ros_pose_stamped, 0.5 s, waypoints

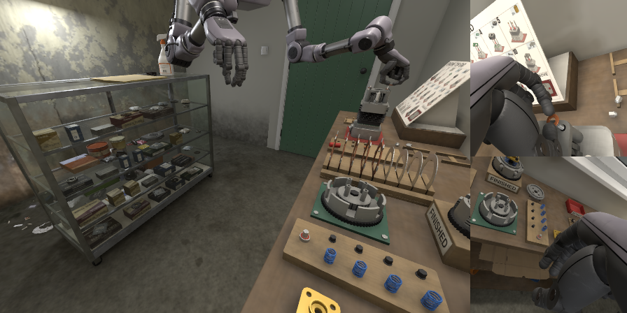R 431 -315 1087, 0 0 -100, 100 0 0, 24, tips 15 27 124, 22 66 126, 5 66 125, -11 41 66, -27 38 60. L 529 388 1037, 2 1 -100, -58 -82 -2, 3, tips 16 -32 108, 22 -55 110, 5 -44 66, -12 -41 58, -27 -39 54. Base. Camera 878 -605 1143, -74 49 -46, 55 83 1
right_pose: {position: {x: 0.4306, y: -0.3153, z: 1.0870}, orientation: {x: 0.708, y: 0.707, z: 0.001, w: 0.001}}
right_gripper: {position: 0.0240}
right_thumb: {thumb_x: 0.0147, thumb_y: 0.0273, thumb_z: 0.1243}
right_index: {index_x: 0.0222, index_y: 0.0663, index_z: 0.1256}
right_middle: {middle_x: 0.0050, middle_y: 0.0662, middle_z: 0.1255}
right_ring: {ring_x: -0.0113, ring_y: 0.0405, ring_z: 0.0658}
right_little: {little_x: -0.0271, little_y: 0.0378, little_z: 0.0595}
left_pose: {position: {x: 0.5291, y: 0.3878, z: 1.0366}, orientation: {x: -0.953, y: 0.303, z: -0.010, w: 0.009}}
left_gripper: {position: 0.0030}
left_thumb: {thumb_x: 0.0157, thumb_y: -0.0318, thumb_z: 0.1080}
left_index: {index_x: 0.0216, index_y: -0.0553, index_z: 0.1098}
left_middle: {middle_x: 0.0050, middle_y: -0.0444, middle_z: 0.0660}
left_ring: {ring_x: -0.0116, ring_y: -0.0414, ring_z: 0.0582}
left_little: {little_x: -0.0274, little_y: -0.0387, little_z: 0.0535}
base: {forward: 0.0000, left: 0.0000, turn_left: 0.000}

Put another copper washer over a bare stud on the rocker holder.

right_pose: {position: {x: 0.4306, y: -0.3154, z: 1.0870}, orientation: {x: 0.708, y: 0.707, z: 0.000, w: 0.001}}
right_gripper: {position: 0.0241}
right_thumb: {thumb_x: 0.0148, thumb_y: 0.0268, thumb_z: 0.1246}
right_index: {index_x: 0.0223, index_y: 0.0662, index_z: 0.1256}
right_middle: {middle_x: 0.0050, middle_y: 0.0668, middle_z: 0.1248}
right_ring: {ring_x: -0.0115, ring_y: 0.0405, ring_z: 0.0658}
right_little: {little_x: -0.0274, little_y: 0.0378, little_z: 0.0587}
left_pose: {position: {x: 0.5284, y: 0.3882, z: 1.0304}, orientation: {x: -0.955, y: 0.298, z: -0.004, w: 0.011}}
left_gripper: {position: 0.0003}
left_thumb: {thumb_x: 0.0165, thumb_y: -0.0352, thumb_z: 0.1067}
left_index: {index_x: 0.0216, index_y: -0.0514, index_z: 0.1078}
left_middle: {middle_x: 0.0050, middle_y: -0.0444, middle_z: 0.0659}
left_ring: {ring_x: -0.0114, ring_y: -0.0413, ring_z: 0.0589}
left_little: {little_x: -0.0272, little_y: -0.0387, little_z: 0.0535}
